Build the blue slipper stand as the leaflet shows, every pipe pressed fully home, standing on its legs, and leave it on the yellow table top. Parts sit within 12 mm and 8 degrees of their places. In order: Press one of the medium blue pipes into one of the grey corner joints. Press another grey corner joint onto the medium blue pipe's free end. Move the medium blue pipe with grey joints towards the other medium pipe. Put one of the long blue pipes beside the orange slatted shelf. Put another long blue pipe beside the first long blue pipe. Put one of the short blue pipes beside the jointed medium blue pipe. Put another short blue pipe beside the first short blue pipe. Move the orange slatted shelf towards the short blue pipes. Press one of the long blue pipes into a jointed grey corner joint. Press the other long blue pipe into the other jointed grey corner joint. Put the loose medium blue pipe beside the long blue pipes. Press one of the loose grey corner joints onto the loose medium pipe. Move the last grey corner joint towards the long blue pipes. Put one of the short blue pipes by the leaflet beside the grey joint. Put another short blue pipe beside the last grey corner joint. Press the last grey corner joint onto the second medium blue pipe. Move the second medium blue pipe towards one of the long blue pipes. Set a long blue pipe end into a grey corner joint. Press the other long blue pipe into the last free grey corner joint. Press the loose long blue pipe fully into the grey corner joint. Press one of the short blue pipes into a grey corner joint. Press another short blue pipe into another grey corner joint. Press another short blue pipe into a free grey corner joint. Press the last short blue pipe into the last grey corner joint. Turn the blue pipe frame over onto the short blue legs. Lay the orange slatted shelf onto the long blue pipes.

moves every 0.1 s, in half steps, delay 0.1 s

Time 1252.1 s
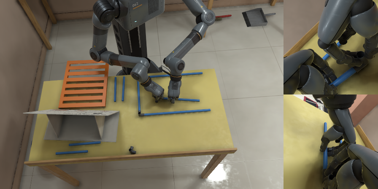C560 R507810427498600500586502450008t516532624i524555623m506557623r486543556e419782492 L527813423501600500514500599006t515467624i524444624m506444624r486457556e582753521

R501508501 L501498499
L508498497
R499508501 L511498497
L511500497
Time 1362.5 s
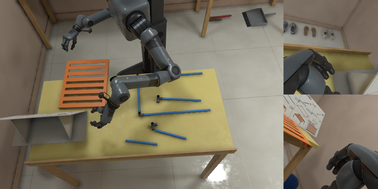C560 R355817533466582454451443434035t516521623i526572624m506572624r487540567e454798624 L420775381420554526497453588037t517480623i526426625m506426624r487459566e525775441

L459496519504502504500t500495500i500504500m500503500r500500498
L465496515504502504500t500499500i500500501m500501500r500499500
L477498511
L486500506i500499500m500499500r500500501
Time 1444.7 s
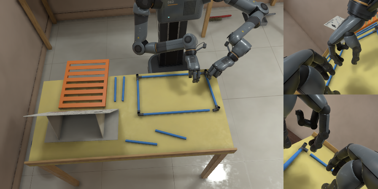C560 R562794441502590457505457410029t517524623i526569625m506570624r487540567e482798513 L586788442463590476575544550034t516478623i526427625m506428624r487460567e666766540

R504496429493498499500 L506496427496502504500
R504506429510498501500 L504506426506502490500
R504514426524500500500 L503512425513502479500
R504518423531500501500 L501516423517502472500
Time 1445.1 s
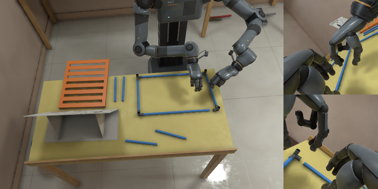C560 R563795426502593462505462408029t517524623i526570625m506570624r487540567e487794506 L587789426467592480578539549034t516478623i526427625m506428624r487460567e660766525

R504520423534498501500e537462450 L501520423518502468500
R504522426537498501500e526446438 L503520425518502468500
R505520432534498501500e519436434 L502518429517500469500
R505516437531498501500e518434441 L501514436514500472500
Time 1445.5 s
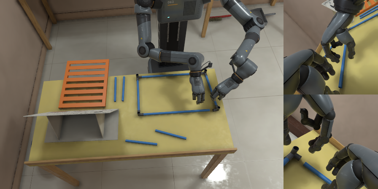C560 R564800410500599487506487401029t517524623i526570625m506570624r487540567e493783493 L589794410488599494585513552034t516478623i526427625m506428624r487460567e648759505

R504512453524498500500e519446458 L500512452512500478500
R503506470514500499500e516466476 L501508469508500485500
R502504486508500500500 L501504484504500493500
hold
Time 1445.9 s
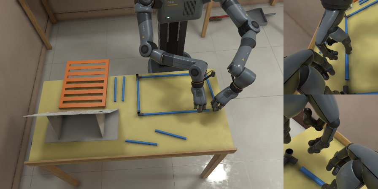C560 R564802403500600500506500400029t517524623i526570625m506570624r487540567e497774487 L589796402500600501586500552034t516478623i526427625m506428624r487460567e639754496

L500498500499500499500
hold
L501500501
R497504500 L503504500
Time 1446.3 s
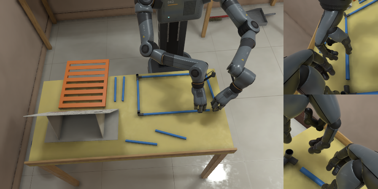C560 R565802403500600501506500400029t517524623i526570625m506570624r487540567e497774487 L589796402500600500586500552034t516478623i526427625m506428624r487460567e639754496

R494508497 L504508501
R490518496500502500500 L507516504500498500500
R488528495500504500500 L512526505500496500500
R490536496 L513534504500496500500
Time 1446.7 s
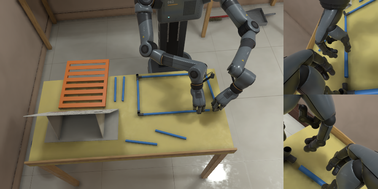C560 R563806402500600501505501400029t517524623i526570625m506570624r487540567e496775488 L591799403500600500585500553034t516478623i526427625m506428624r487460567e640756497

R491538498500502500500 L510536504
R496536499 L506532503500498500500
R497530500 L501528501
R499522501 L500520500
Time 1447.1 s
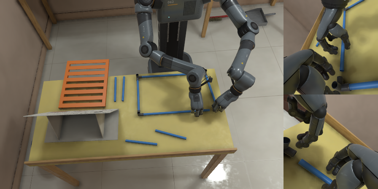C560 R561813402500600501504501400029t517524623i526570625m506570624r487540567e496778489 L592806403500600500584500554034t516478623i526427625m506428624r487460567e640759499

R500514500 L500512500
L500506500
hold
R500512500
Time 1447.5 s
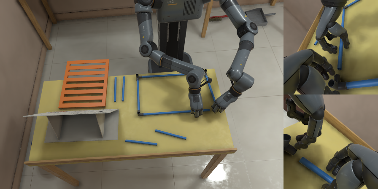C560 R561814401500600500504500400029t517524623i526569624m506569624r487540567e496778489 L592808403500600500584500554034t516478623i526427625m506428624r487460567e639760499

Rt500502500i500498500m500498500
Rt500505500i500496500m500496500
hold
Ri500496500m500496500
Rt501505500i500496500m500496500
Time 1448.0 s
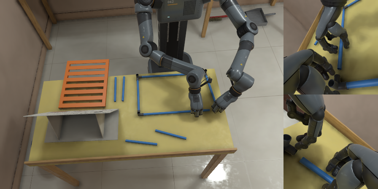C560 R562814402501600500504500400024t516525624i525566624m506566624r487540567e496778489 L592808403500600500584500554034t516478623i526427625m506428624r487460567e639760499

R499512499499502501500t501505500i500496500m500496500
Rt501506500i500495500m500496500
Rt501507499i500496500m500496500
R499512499500500500500t501508499i500495500m500496500
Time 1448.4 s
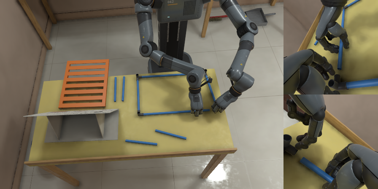C560 R562814402500600500504500400019t516526624i525561625m506561624r487540567e496778489 L592808403500600500584500554034t516478623i526427625m506428624r487460567e639760499

Ri500495500m500496500
Ri500495500m500496500
Rt501508499i500495500m500496500
Ri500495500m500495500
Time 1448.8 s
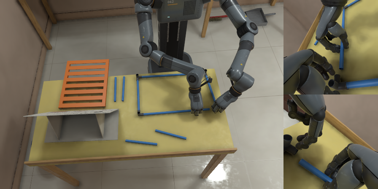C560 R562814402500600500504500400012t516528624i524556625m506556624r487540567e496778489 L592808403500600500584500554034t516478623i526427625m506428624r487460567e639760499

Rt501504499i500499499m500500499
Rt502511497i500496498m500497498r500500498
Rt503519495i499493497m500495497r500500497
Rt503524492i499491496m500492496
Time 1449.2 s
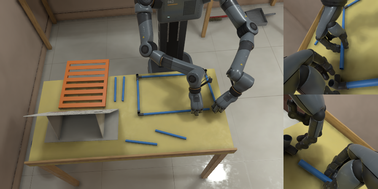C560 R562814402500600500504500400009t516529624i524554624m506555624r487540566e496778489 L592808403500600500584500554034t516478623i526427625m506428624r487460567e639760499

Rt503522493i499491496r500500497
Rt503522493i499490496m500492496r500500497
Rr500500497
Rr500500497
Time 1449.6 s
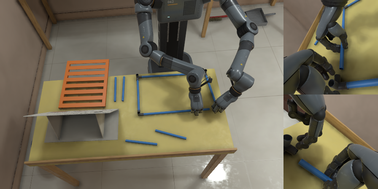C560 R562814402500600500504500400007t516531624i524554624m506555624r487540562e496778489 L592808403500600500584500554034t516478623i526427625m506428624r487460567e639760499

Rr500500497
hold
Rr500501498 L500504497
hold
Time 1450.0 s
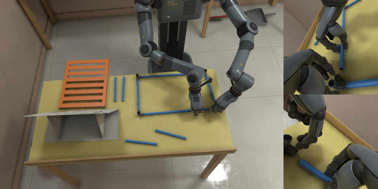C560 R562814402500600500504500400007t516531624i524554624m506554624r487541559e496778489 L592808403500600500584500554034t516478623i526427625m506428624r487460567e639760499

L500504497
Rr500501499
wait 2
L500502497t500499500i500502499m500501500
Lt501495499i500504499m500502499
Lt500499500i500503500m500502500
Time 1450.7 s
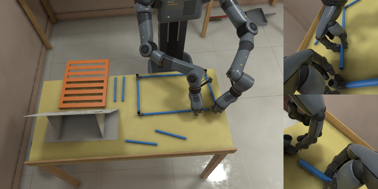C560 R562814402500600500504500400007t516531624i524554624m506554624r487542557e496778489 L592808403500600500584500554032t517477623i526429624m506429624r487460567e639760499

Lt500498500i500501500
Lt501492499i500504499m500504499r500500498
Lt500501500i500501500m500499500r500500501
Lt500495499i500504499m500503499r500500499
Lt499502501i500499501m500500501r500500501
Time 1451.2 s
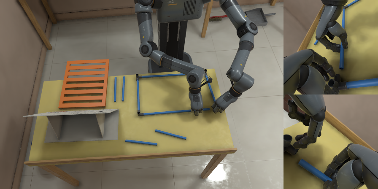C560 R562814402501600500504500400007t516531624i524554624m506554624r487542557e496778489 L592808403500600500584500554025t517473623i525432624m506431624r487460566e639760499

L500504497t500497500i500501500m500502500
Lt501491498i500503499m500504499r500500497
Lt500502500i500499500m500500501r500500501
Lm500499501r500500501
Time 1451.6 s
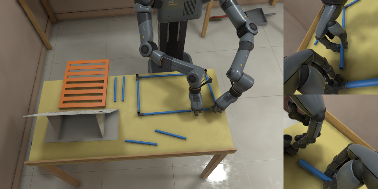C560 R562814402501600500504500400007t516531624i524554624m506554624r487542557e496778489 L592808403500600500584500554017t517468622i525435624m506434624r487460565e639760499

Lt499501502i500501501m500503501
Lt500498501m500505500
Lt500496500i500504500m500505500
Lt500495500i500505500m500505500
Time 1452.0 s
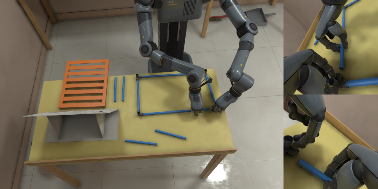C560 R562814402501600500504500400007t516531624i524554624m506554624r487542557e496778489 L592808403500600500584500554017t517470624i525436625m506437625r487460567e639760499

Li500505500m500505500
Lt500496500i500505500m500505500
Lt500501500i500500499m500505500
Li500499500m500506500
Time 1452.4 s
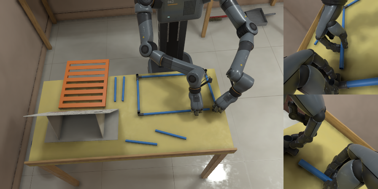C560 R562814402501600500504500400007t516531624i524554624m506554624r487542557e496778489 L592808403500600500584500554011t516468624i525439625m506443625r487460567e639760499

Lt501492498i500505499m500503498r500500499
Lt501485496i499508498m500504497r500500497
hold
Lt502486496i499509498m500504498r500500497
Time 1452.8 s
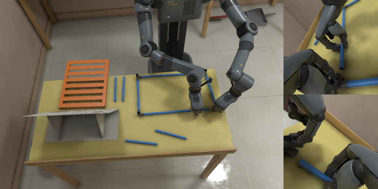C560 R562814402500600500504500400007t516531624i524554624m506554624r487542557e496778489 L592808403500600500584500554007t516466623i525439625m506445624r487460564e639760499

Li499509497r500500497
Lr500500497
Lr500500497
Lt501493498i500505499m500502499r500500499
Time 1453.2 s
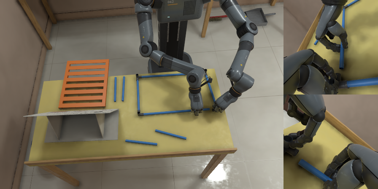C560 R562814402501600500504500400007t516531624i524554624m506554624r487542557e496778489 L592808403500600500584500554007t516466624i525439625m506446624r487459561e639760499

Lt500499500i500500501m500499500r500500502
Lt500501500i500499500
Lt500502500i500499500m500498500
Lt500502500i500498500m500498500
Lt500503500i500497500m500497500
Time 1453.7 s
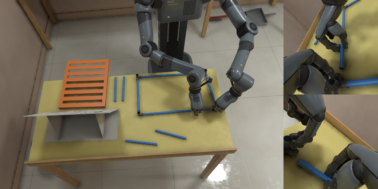C560 R562814402501600500504500400007t516531624i524554624m506554624r487542557e496778489 L592808403500600500584500554012t516468624i525437626m506443624r487459563e639760499

Lt500507500i501493499m500489500r500500502
Lt501505500i500496499r500500503
Lm500493501
Li500501500r500500502
